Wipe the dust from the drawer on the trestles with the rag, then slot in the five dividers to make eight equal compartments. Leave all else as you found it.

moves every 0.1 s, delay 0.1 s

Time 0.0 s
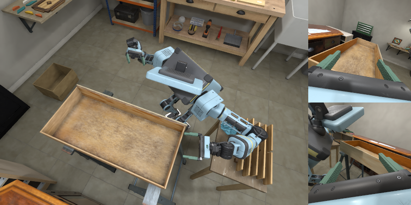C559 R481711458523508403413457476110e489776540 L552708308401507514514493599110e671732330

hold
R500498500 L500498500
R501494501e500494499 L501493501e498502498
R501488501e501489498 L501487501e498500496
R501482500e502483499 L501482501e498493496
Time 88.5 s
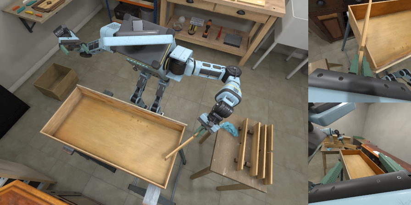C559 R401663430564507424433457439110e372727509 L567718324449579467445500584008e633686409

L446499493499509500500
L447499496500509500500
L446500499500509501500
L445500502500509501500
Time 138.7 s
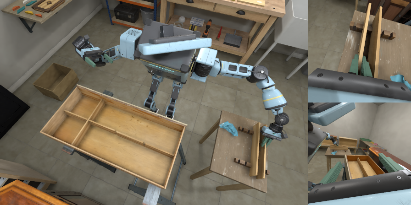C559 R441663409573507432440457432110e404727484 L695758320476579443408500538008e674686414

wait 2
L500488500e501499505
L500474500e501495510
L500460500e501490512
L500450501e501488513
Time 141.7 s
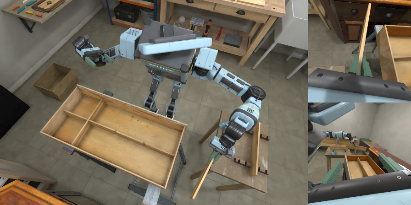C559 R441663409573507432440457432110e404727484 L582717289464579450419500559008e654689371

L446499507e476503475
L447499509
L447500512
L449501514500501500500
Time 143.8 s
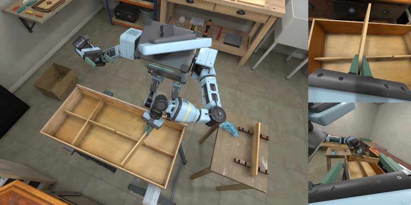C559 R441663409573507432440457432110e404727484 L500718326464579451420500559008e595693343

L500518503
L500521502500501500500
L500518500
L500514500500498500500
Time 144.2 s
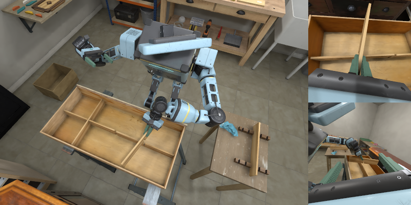C559 R441663409573507432440457432110e404727484 L500725327463579451420500561008e596698344

L499509500500495500500
L498505500500494500500
L499502501500494500500
L499501501499493501500
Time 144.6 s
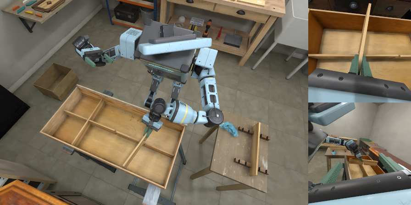C559 R441663409573507432440457432110e404727484 L500729327466579449416500555008e593699344

L499501501499493501500
L499501501500493500500
L498500501500493500500
L498501501500494500500
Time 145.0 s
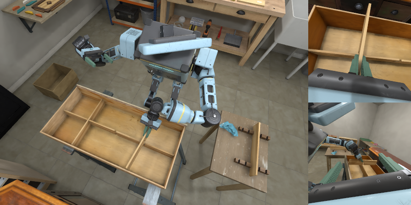C559 R441663409573507432440457432110e404727484 L499729327472578445411500545008e589700344

L499501500500494500500
hold
L500500500500498500500
hold
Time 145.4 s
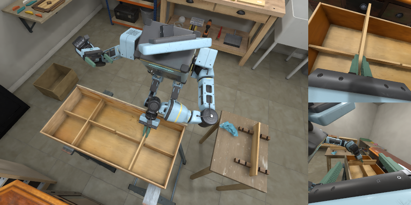C559 R441663409573507432440457432110e404727484 L499730327476579443408500539008e587700345

hold
hold
L500504501
L500509501
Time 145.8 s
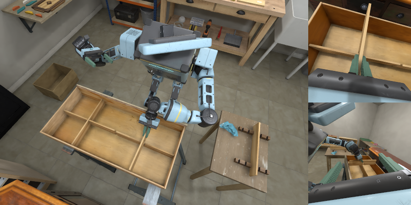C559 R441663409573507432440457432110e404727484 L499730328476579443408500538008e587701345

L501512500
L501512500
L500515500e502504501
L499519500
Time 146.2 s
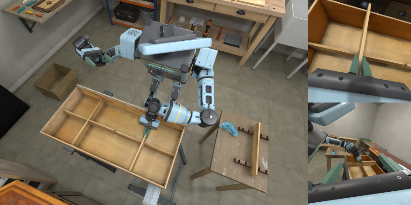C559 R441663409573507432440457432110e404727484 L499736328476578443408500538008e588703345

L500523500
L501526500
L501526499
L500525499
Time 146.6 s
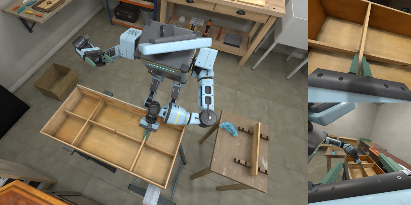C559 R441663410573507432440457432110e404727484 L499746328476578442408500539009e589708346

L500520499
L500515499
L500511499
L500510499500500500500
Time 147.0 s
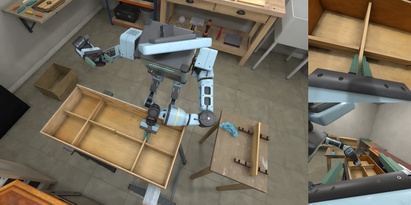C559 R441663409573507432440457432110e404727484 L499752328476578443408500539009e589711347

L500506499
L500502500
hold
hold
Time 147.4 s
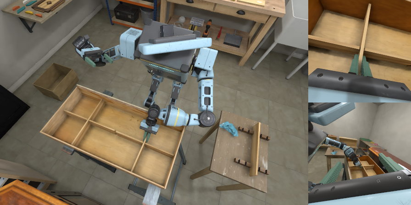C559 R441663409573507432440457432110e404727484 L499752328476578442408500539008e589711348

hold
L500500500
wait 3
L500500500500500500526
hold
hold
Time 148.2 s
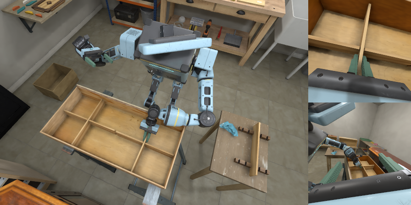C559 R441663409573507432440457432110e404727484 L499752328476578442408500539027e589711348

hold
L500492500
L500472500
L501456499
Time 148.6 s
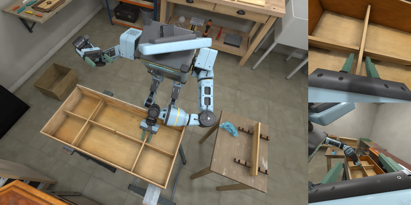C559 R441663409573507432440457432110e404727484 L499747327476578442408500538034e589709347

L505450497
L513455492
L525467483499500500500
L536481475e538487499
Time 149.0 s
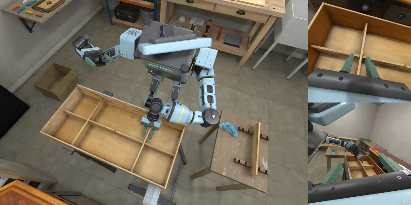C559 R441663409573507432440457432110e404727484 L505728323476578442408500539034e593700344

L541492471499500501500e545492503
L543500471498500501500e547497507
L545503474
L547503476499500500500
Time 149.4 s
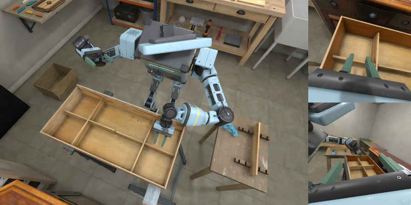C559 R441663409573507432440457432110e404727484 L524726311475576440408500539034e614698347

L548502479498500501500
L549502481
L549502484499500500500
L549502487499500500500e542491524
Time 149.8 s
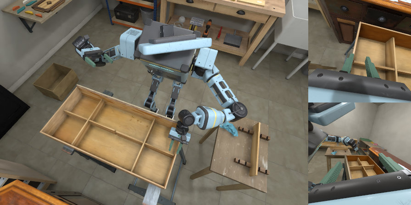C559 R441663409573507432440457432110e404727484 L545727302474575439408500539034e633697355

L550502489e542488527
L551502491499500501500
L551502492
L552502494498500500500
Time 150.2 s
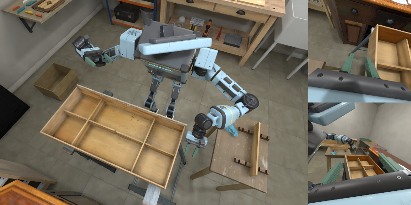C559 R441663409573507432440457432110e404727484 L568728298473574438408500539034e651692368

L552502496
L552502499499500500500
L552501501
L552502504499500501500
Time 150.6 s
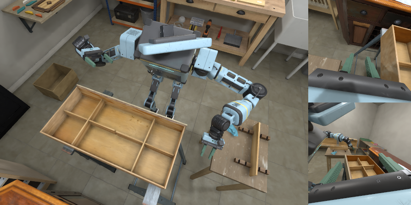C559 R441663409573507432440457432110e404727484 L591729297473572436408500539034e663686384

L551503507
L550502511499500500500
L549502514498500500500e514481540
L549503518e511483540
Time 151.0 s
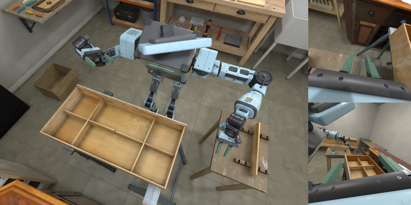C559 R441663409573507432440457432110e404727484 L613730301473571435408500539034e671678401

L547502520499500501500e508483539
L546502521499500501500e506483539
L547503521499500501500
L548502519499500501500
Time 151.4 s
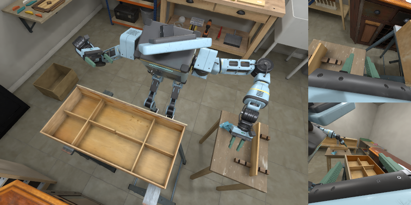C559 R441663409573507432440457432110e404727484 L634731310472569433408500538034e673670418

L548503517498500500500
L549503516498500500500e502512527
L549503514499500501500e502520524
L550503511499500501500e502525518
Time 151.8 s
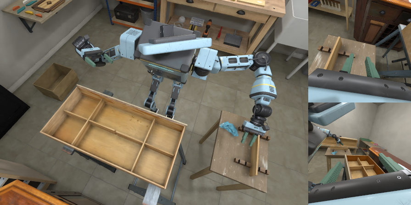C559 R441663409573507432440457432110e403727484 L656732317472567431407500538034e674675430

L550503509498501500500
L550503508498501500500
L548503507499500500500
L540502506499500500500
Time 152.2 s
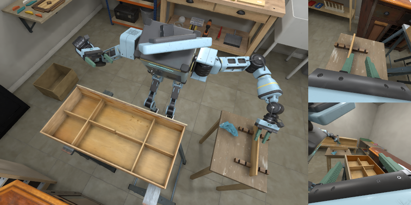C559 R441663409573507432440457432110e404727484 L678733321471565430408500538034e675684433

L523501503
L509501501
L503500500500499500500
hold
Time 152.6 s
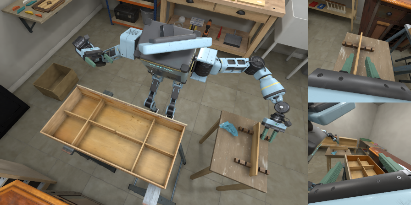C559 R441663409573507432440457432110e404727484 L685733322471564429408500538034e675685432

hold
L501519502507501497500
L502538504514501494500
L502545503514500495500e500497481
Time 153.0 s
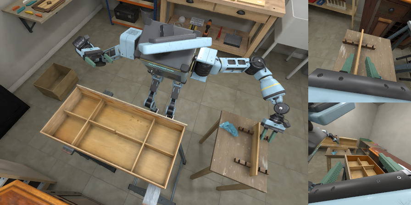C559 R441663410573507432440457432110e404727484 L685741323473572436408500539034e675683429

L502543503509500496500
L502536502505500498500
L501526501
L500514500
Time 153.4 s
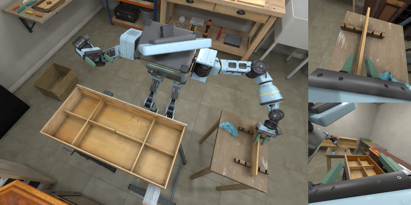C559 R441663409573507432440457432110e403727484 L686757323476579443408500539034e675685422

hold
hold
L500500500500500500465
hold
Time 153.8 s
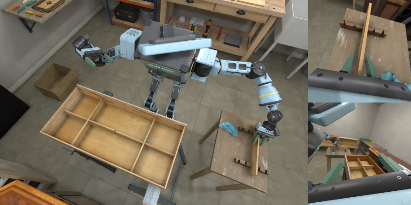C559 R441663409573507432440457432110e403727484 L686758324476579443408500539029e675686422

hold
hold
L501499499
hold
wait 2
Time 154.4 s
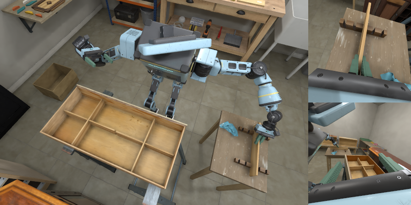C559 R441663409573507432440457432110e403727484 L685758324475579443408499539008e675686422

L501487500
L501474500
L500460500e500489512
L500449501e500489513
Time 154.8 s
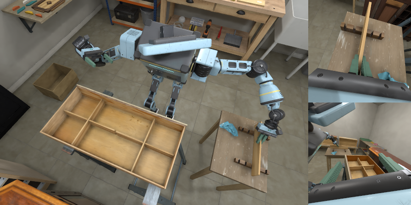C559 R441663409573507432440457432110e403727484 L686748324476579443408500539009e675682425

L499446501
L496448500
L485451497500501500500
L473458496
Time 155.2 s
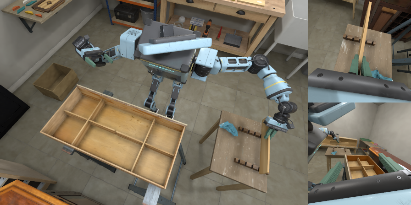C559 R441663409573507432440457432110e404727484 L683725323476579444408500539008e674676428

L460472494499502500500e499492503
L452485492499502500500e499494501
L448493491499502500500e499493496
L448498491500502500500e500496493
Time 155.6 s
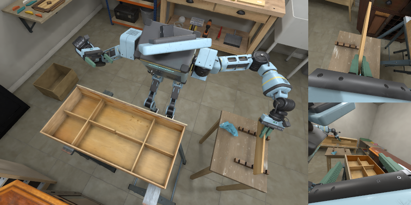C559 R441663409573507432440457432110e403727484 L663717320475579444409501541008e674672429

L447500491500502501500
L448500490500502501500
L448500489500502500500
L447499489
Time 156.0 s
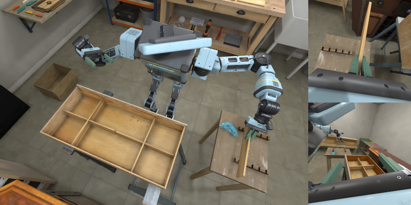C559 R441663409573507432440457432110e404727484 L640717316473579445410500544008e674670421

L448500488499502500500
L449500488e497512468
L448500487500502501500
L449499487
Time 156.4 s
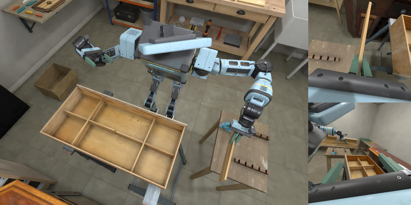C559 R441663409573507432440457432110e404727484 L617717311472579445411500546008e672674407

L449499487500501500500
L449499487499501500500
L447500488499502501500
L447500490
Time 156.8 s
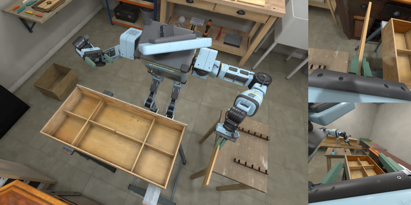C559 R441663409573507432440457432110e404727484 L594718305470579446412500548008e666682388

L448499493500501500500
L447499496
L446500500500502500500e467514461
L447500503e468511466
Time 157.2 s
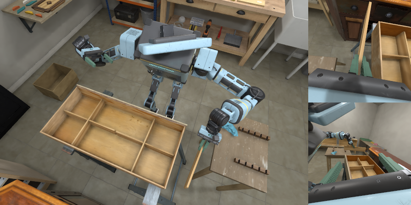C559 R441663409573508432440457432110e404727484 L570718304470579447413500549008e653691370

L448499506e465510468
L448499510499502501500
L448500513
L449500516500502500500
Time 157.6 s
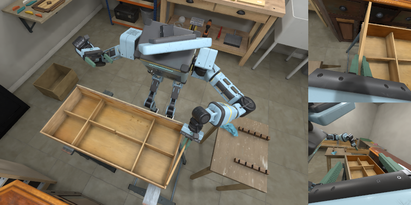C559 R441663409573507432440457432110e404727484 L547718308468578447414500551008e636695357

L450500519
L451500521500501500500e457502480
L452500522500502500500
L452499523
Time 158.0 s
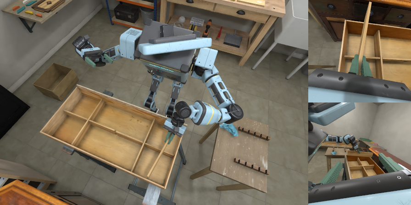C559 R441663409573507432440457432110e404727484 L525718317468579447415500553008e617697348

L452500523
L452500522500501501500
L451500521500502501500
L451500521500502500500e450496497
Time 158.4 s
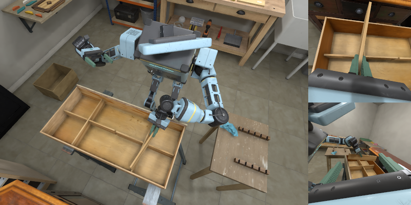C559 R441663409573507432440457432110e404727484 L504718327466579448416500554008e595698344

L450499520500502500500e450494500
L450499520500502500500e451495504
L451500519500502501500
L450500518499502501500
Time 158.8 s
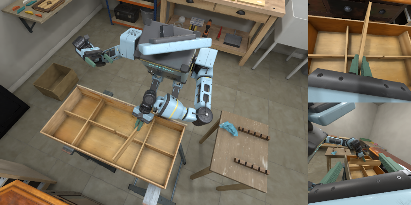C559 R441663409573507432440457432110e404726484 L482718336465579449417500556008e573696346

L450500518499502500500
L450499517500502500500
L452499516500502501500
L457499515500502501500
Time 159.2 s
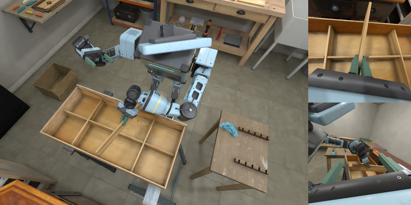C559 R441663409573507432440457432110e404727484 L460718343464579450419500559008e553693353

L472500510
L487500504
hold
hold
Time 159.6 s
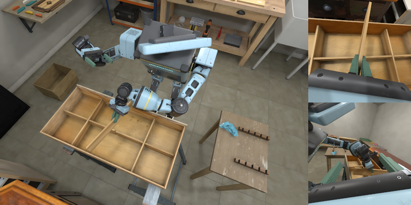C559 R441663409573507432440457432110e404727484 L452718346463579451420500559008e546692357

hold
hold
L500508499500501499500
L499517498
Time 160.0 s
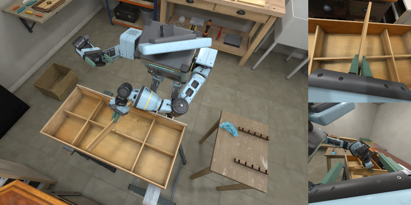C559 R441663409573507432440457432110e404727484 L452719346463579451420500560008e546693357

L499520498
L500518499
L500513500500498500500
L500509500500496500500
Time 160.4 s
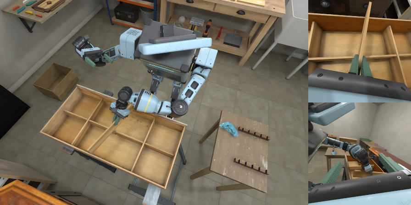C559 R441663409573507432440457432110e404727484 L452727346464579451419500559008e546697357

L499505500500494500500
L499503500500493500500
L499501499500492500500
L500501498499492500500
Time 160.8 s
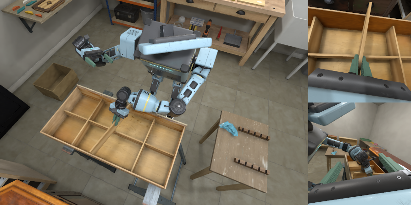C559 R441663410573507432440457432110e404727484 L451729346468580449415500552008e544697359

L500501498499492500500e492494504
L500501497499491500500
L500500497499491500500e491492505
L500500496499492500500
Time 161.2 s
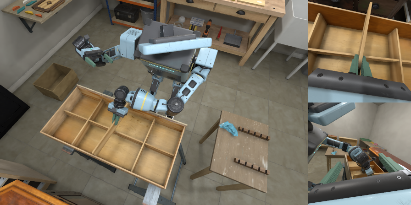C559 R441663410573507432440457432110e404727484 L451729347474580446410500544008e541695361

L500500496499494500500
hold
hold
L501502498
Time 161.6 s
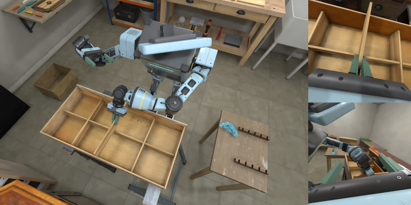C559 R441663410573507432440457432110e404727484 L451729347476580445409500541008e539695362

L501504499
L501505500499498500500
L500507500
L500509500
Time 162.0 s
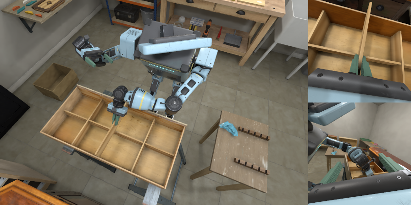C559 R441663409573507432440457432110e404727484 L451732347477579444408500539008e539696362

L500511500
L500514500
L500517500
L500521500
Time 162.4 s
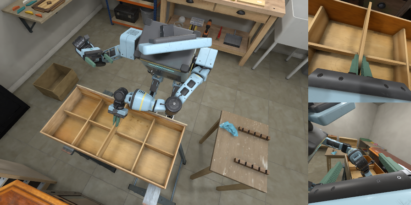C559 R441663409573507432440457432110e404727484 L451737347477579443408501538008e539699363

L500525500
L499526500
L499526500
L499520500
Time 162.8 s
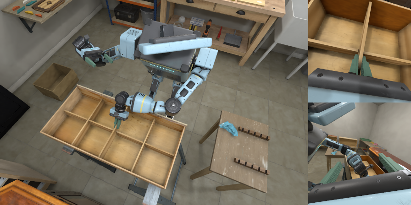C559 R441663409573507432440457432110e404727484 L451748347477579443408501538008e540704364

L499514500
L499511500
L499509500
L499505500
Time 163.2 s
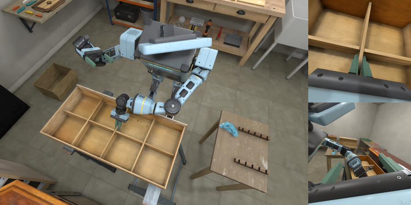C559 R441663410573507432440457432110e404727484 L451752347477579444408500539008e540706365

L499503500
hold
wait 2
L500500500500500500500
hold
